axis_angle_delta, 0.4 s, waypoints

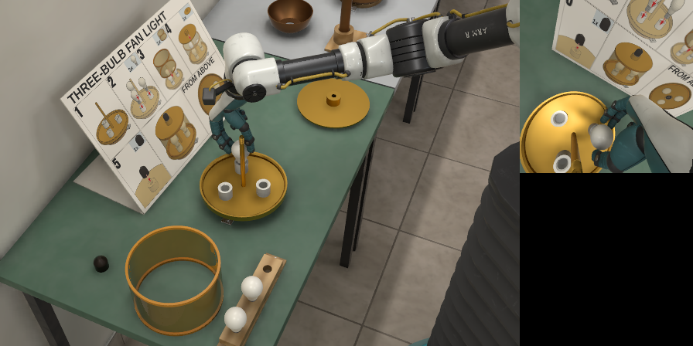R 373 -564 100, -19 43 -88, 45 -76 -47, 43, tips 15 18 125, 24 76 125, 6 75 125, -10 40 63, -22 40 58. Base. Camera 731 347 1115, -27 -61 -75, -91 41 -1

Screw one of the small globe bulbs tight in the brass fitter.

position: 0.2 0.3 -0.1; rotation: -0.01 0.00 1.00 47.8; gripper: 4.3; thumb: 0.0 0.0 0.0; index: 0.0 0.0 0.0; middle: 0.0 0.1 0.0; ring: 0.0 0.0 0.3; little: 0.0 0.0 0.1
base: 0.0 0.0 0.0
